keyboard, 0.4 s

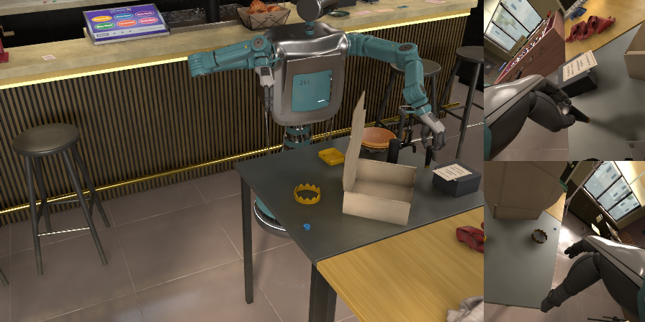R 80 727 1703, 0 100 0, 6 0 -100, 96, tips 15 -12 123, 21 106 124, 4 106 125. L 709 896 1608, 1 100 0, -73 0 68, 19, tips 14 -29 124, 23 -63 125, 6 -64 125. Base. Camera 997, -2 50 86, 100 3 0

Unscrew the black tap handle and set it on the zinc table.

L> a1 f9 x15
